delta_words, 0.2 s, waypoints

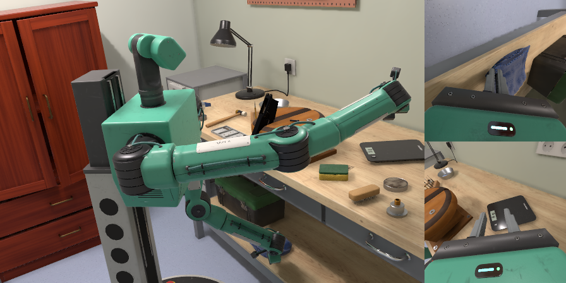R 511 502 1354, 21 50 84, 97 0 -24, 40. L 128 1257 1651, -9 76 64, -11 -65 75, 5. Camera 1536, -4 38 93, 99 11 0

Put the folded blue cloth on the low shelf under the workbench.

R near 1 tipaway 0 L right 7 up 9 away 4 cw 1 open 1
